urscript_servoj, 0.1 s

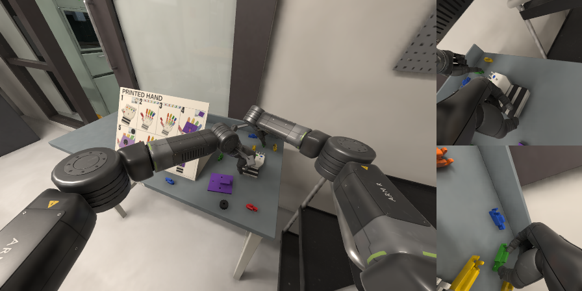R joints 92 35 -88 59 41 -81 43, 672 -409 27, -20 -44 -88, 91 -41 0, 15, tips 15 25 124, 15 66 125, 7 44 65, -10 43 58, -21 41 53. L joints 96 -9 -94 63 88 -49 5, 506 -232 27, 0 -1 -100, -37 93 -1, 5, tips 15 -32 125, 15 -62 125, 6 -44 74, -10 -40 66, -21 -40 60. Torso joints 213. Base. Head -14 32. Camera 143 -23 470, 76 -20 -62, -24 -97 3
servoj([1.6049, 0.6125, -1.5341, 1.0308, 0.7201, -1.4212, 0.7541]) # right
rq_move(215) # right
set_thumb([0.015, 0.025, 0.124]) # right
set_index([0.015, 0.066, 0.125]) # right
set_middle([0.007, 0.044, 0.065]) # right
set_ring([-0.010, 0.043, 0.058]) # right
set_little([-0.021, 0.041, 0.053]) # right
servoj([1.6802, -0.1517, -1.6396, 1.1047, 1.5337, -0.8522, 0.0868]) # left
rq_move(241) # left
set_thumb([0.015, -0.032, 0.125]) # left
set_index([0.015, -0.062, 0.125]) # left
set_middle([0.006, -0.044, 0.074]) # left
set_ring([-0.010, -0.040, 0.066]) # left
set_little([-0.021, -0.040, 0.060]) # left
set_torso([0.213])
set_base([0.000, 0.000, 0.0000])
set_head([-0.2402, 0.5513])

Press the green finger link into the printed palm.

servoj([1.6053, 0.6125, -1.5337, 1.0296, 0.7208, -1.4205, 0.7526]) # right
rq_move(255) # right
set_thumb([0.015, 0.027, 0.124]) # right
set_index([0.015, 0.065, 0.125]) # right
set_ring([-0.010, 0.043, 0.057]) # right
set_little([-0.021, 0.041, 0.052]) # right
servoj([1.6751, -0.1555, -1.6440, 1.0982, 1.5351, -0.8562, 0.0815]) # left
rq_move(238) # left
set_thumb([0.016, -0.032, 0.125]) # left
set_index([0.014, -0.064, 0.126]) # left
set_middle([0.006, -0.043, 0.074]) # left
set_base([0.000, 0.000, -0.0001])
